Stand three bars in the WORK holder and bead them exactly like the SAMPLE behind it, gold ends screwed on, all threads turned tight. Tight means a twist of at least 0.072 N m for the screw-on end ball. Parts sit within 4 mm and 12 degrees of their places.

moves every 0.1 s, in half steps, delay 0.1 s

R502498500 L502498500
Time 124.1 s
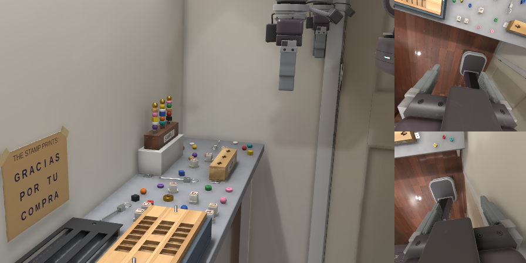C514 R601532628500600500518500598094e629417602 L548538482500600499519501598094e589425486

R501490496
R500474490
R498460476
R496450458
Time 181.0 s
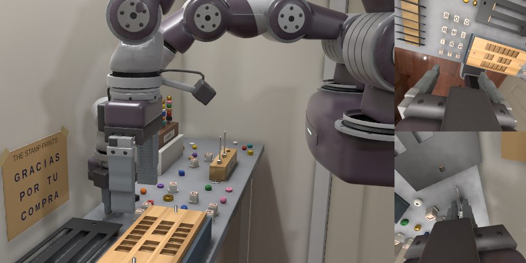C514 R457611487499598520411490544015e505505483 L483564392500600499518501598094e524451397

R500500502500500502500
R500500500500500502486
hold
R500498502
hold
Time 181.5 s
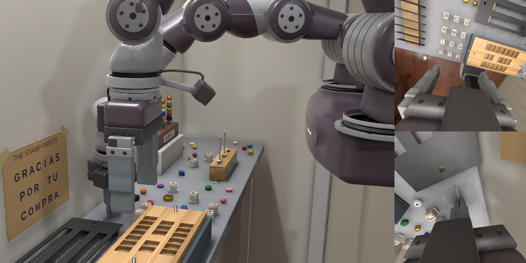C514 R457611487499598520411490544002e505505483 L482564392500600499518501598094e524451397

hold
hold
R504478501
R509454505
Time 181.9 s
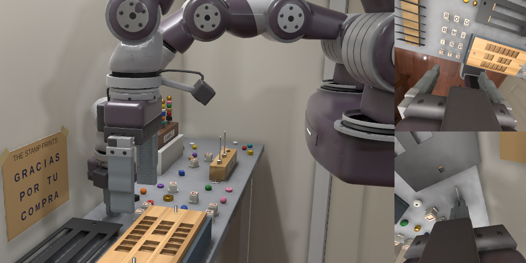C514 R457609488498598520411490544002e506503483 L482564392500600499518501598094e524451397

R528434514494506499500
R550422525489514496500
R570426536485520492500
R582438544482524491500
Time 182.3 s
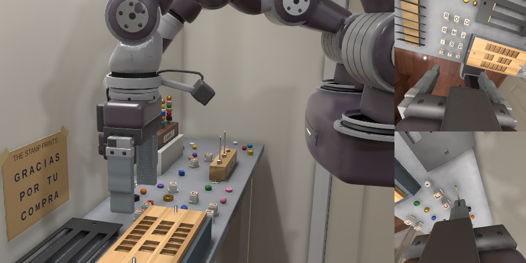C514 R464596491500599514414493550002e509489486 L483564392500600499518501598094e524451397

R585452550482524499500
R583458552483526509500
R581464554491526518500
R580468558499526520500
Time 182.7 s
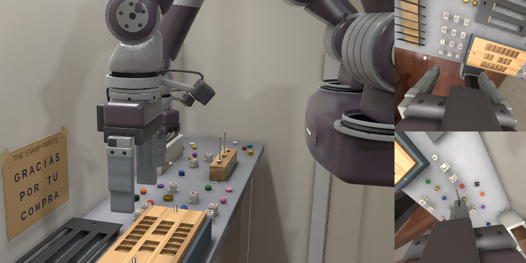C514 R482586502498600501425498566002e518471497 L482564392500600499518501598094e524451397

R576472561501528522500
R570476562504528524500
R567480565506528525500
R565482567504526524500e554480538 Le498500500
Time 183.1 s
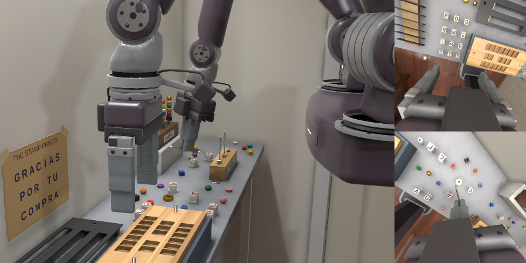C514 R498580515480598505442484580002e530459506 L483564392500600499518501598094e524451397

R562484571502526524500e556486548
R560484572500528524500e552492551
R558486572496528525500
R555488570494528525500
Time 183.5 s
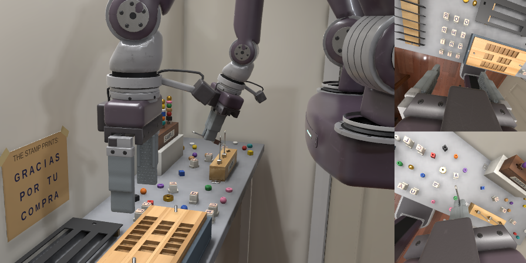C514 R511577530464593510463475589002e542456516 L483564392500600499518501598094e524451397

R551490569492528526500
R548492572492526526500
R544494574494526525500
R540496575494526525500
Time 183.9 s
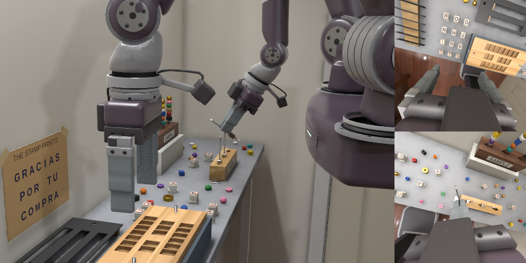C514 R522575546449585513486477596002e554457532 L483564392500600499518501598094e524451397

R536496575494526525500
R532498576496524527500
R528502575496524527500
R524506575494524527500
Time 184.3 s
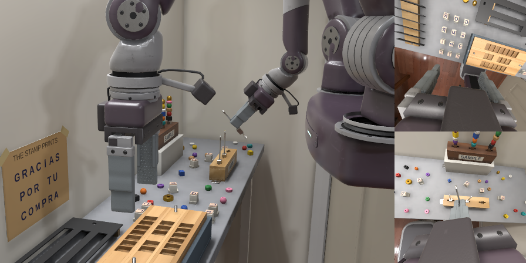C514 R529575563436574520509481598002e567463546 L483564392500600499518501598094e524451397

R520510576494522529500
R518514574494522529500
R512520563494518525500
R507524547495514519500
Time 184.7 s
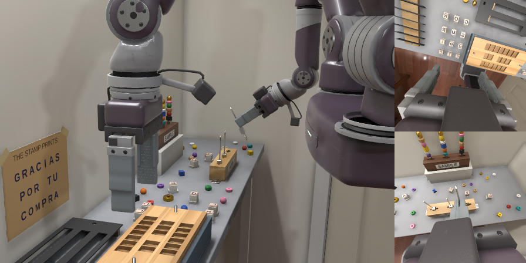C514 R533578580425560528528490596002e577474557 L483564392500600499518501598094e524451397

R505522530498508512500
R502516512499504506500
R500512502
R502510498
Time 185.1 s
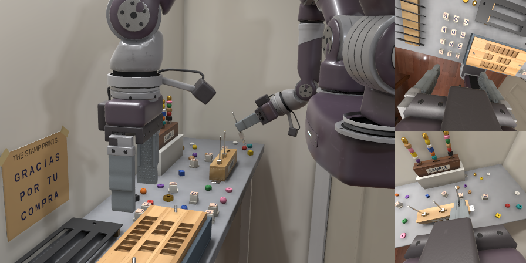C514 R534583586422554531533495594002e580483563 L483564392500600499518501598094e524451397

R502506498
R502504498
R500502498
R500500498
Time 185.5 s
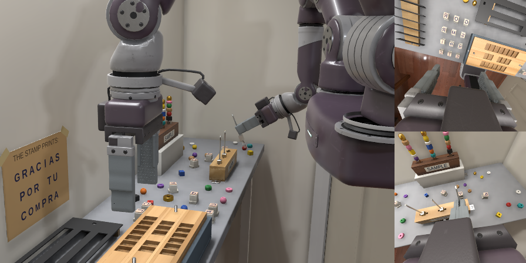C514 R534585586422554531533495594002e580485563 L483564392500600499518501598094e524451397

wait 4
R502498498
R501498496
hold
hold
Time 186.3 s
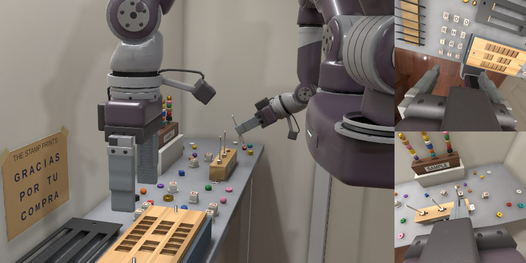C514 R534585585422554531533495594002e580485564 L483564392500600499518501598094e524451397

hold
R496496499503500508500
R490492500505500517500
R488492502506500523500
R486494502506500527500
